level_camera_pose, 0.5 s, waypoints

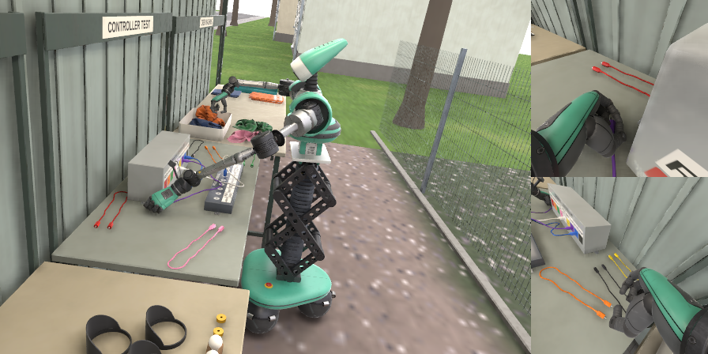R -199 611 2493, 15 96 -25, -87 1 -49, 12, tips 17 28 106, 18 66 108, 6 44 74, -10 40 66, -21 39 60. L -377 825 1600, -50 80 32, 53 0 84, 0, tips 18 -40 106, 20 -50 107, 7 -46 62, -10 -43 55, -22 -42 50. Base. Camera 1646, 5 36 93, 99 -13 0
R450653873515596475413501451012t500500500i500500500m500500500r500500500l500500500 L406706650450580532553500584000t500500500i500500500m500500500r500500500l500500500 B500500500

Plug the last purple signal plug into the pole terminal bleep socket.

Rt499500500l500500499 L412706644450581532554501584000t500500499i500500499m500502504r499501503l501501502
